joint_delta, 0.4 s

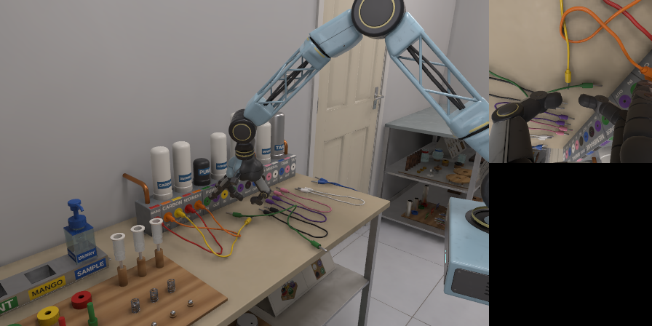R joints 2 38 6 99 -24 42 17, 762 -32 887, 6 -21 -98, 100 5 5, 26, tips 0 -26 158, 30 118 163, 0 24 160, -30 125 157. Torso joints 455. Base. Camera 244 987 1415, 43 -84 -33, -89 -46 0

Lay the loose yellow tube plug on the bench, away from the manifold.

R500516501513482465478499t500500500i500507494m500500500r500500500 B500500500
